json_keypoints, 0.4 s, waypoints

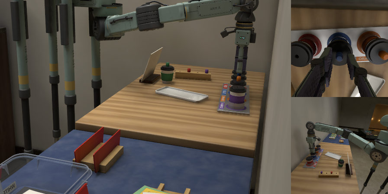R 824 -104 114, 0 0 -100, 1 -100 0, 27. Base. Camera 903 -1606 445, -28 91 -30, 95 30 3
{"arm": {"points": [824.4, -104.3, 233.9, 823.9, -80.8, 113.9, 824.4, -128.0, 114.0]}, "base": [0.0, 0.0, 0.000]}

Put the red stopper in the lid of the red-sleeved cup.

{"arm": {"points": [778.3, -67.8, 253.0, 777.8, -44.3, 133.0, 778.3, -91.5, 133.0]}, "base": [0.0, -0.2, 0.000]}
